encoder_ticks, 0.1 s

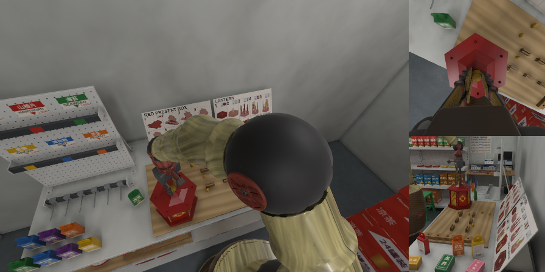R joints -37 -1 33 104 0 43 -4, 405 284 226, 0 0 -100, 66 -75 0, 24. Torso joints 256. Camera 53 186 945, 66 -7 -75, -11 -99 0
1627,2037,2428,3233,2049,2538,1997,24,256

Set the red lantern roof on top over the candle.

1626,2038,2429,3234,2049,2537,1997,42,256
